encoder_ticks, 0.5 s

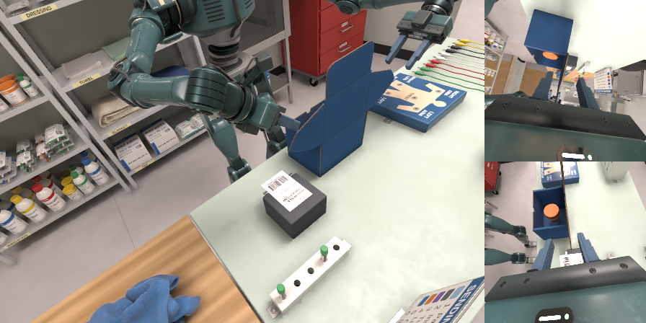R joints 72 39 -58 62 -70 85 -76, 584 -192 1067, 1 71 -70, 99 7 9, 46. L joints 61 29 -32 51 95 -96 -78, 594 203 1034, -2 -79 -61, 100 -1 -1, 46. Torso joints 456. Base. Camera 943 -471 1414, -66 29 -70, 56 80 -20
2866,2489,1393,2756,1253,3018,1181,46,2745,2377,1684,2624,3130,956,1155,46,456,0,0,2048

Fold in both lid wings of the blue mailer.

2848,2467,1397,2672,1276,3026,1168,46,2745,2376,1684,2623,3130,956,1155,46,456,0,0,2048
